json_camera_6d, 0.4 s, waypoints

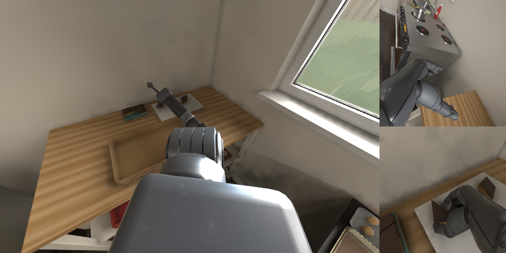R -208 -156 886, -52 43 73, 38 -65 66, 25, tips 15 19 124, 15 74 125, 7 43 74, -10 41 66, -22 39 60. L -444 212 136, -35 -37 86, 91 -36 22, 96, tips 15 12 123, 21 -106 124, 4 -106 125, -13 -107 122, -28 -104 102. Base. Head -82 45. Camera 558, 2 -70 -71
{"right": {"position": [-0.208, -0.156, 0.886], "rotation": [-0.762, -0.624, -0.176, 0.381, -0.651, 0.657], "gripper": 0.025, "thumb": [0.015, 0.019, 0.124], "index": [0.015, 0.074, 0.125], "middle": [0.007, 0.043, 0.074], "ring": [-0.010, 0.041, 0.066], "little": [-0.022, 0.039, 0.060]}, "left": {"position": [-0.444, 0.212, 0.136], "rotation": [-0.227, -0.859, -0.460, 0.909, -0.356, 0.217], "gripper": 0.096, "thumb": [0.015, 0.012, 0.123], "index": [0.021, -0.106, 0.124], "middle": [0.004, -0.106, 0.125], "ring": [-0.013, -0.107, 0.122], "little": [-0.028, -0.104, 0.102]}, "base": [0.000, 0.000, 0.000], "head": [-1.432, 0.784]}

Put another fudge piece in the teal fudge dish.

{"right": {"position": [-0.208, -0.156, 0.886], "rotation": [-0.762, -0.623, -0.177, 0.381, -0.651, 0.657], "gripper": 0.005, "thumb": [0.016, 0.031, 0.122], "index": [0.017, 0.061, 0.123], "middle": [0.007, 0.043, 0.071], "ring": [-0.010, 0.041, 0.063], "little": [-0.021, 0.039, 0.057]}, "left": {"position": [-0.444, 0.212, 0.136], "rotation": [-0.227, -0.858, -0.460, 0.909, -0.357, 0.216], "gripper": 0.096, "thumb": [0.015, 0.012, 0.123], "index": [0.021, -0.106, 0.124], "middle": [0.004, -0.106, 0.125], "ring": [-0.013, -0.107, 0.122], "little": [-0.028, -0.104, 0.102]}, "base": [0.000, 0.000, 0.000], "head": [-1.432, 0.784]}
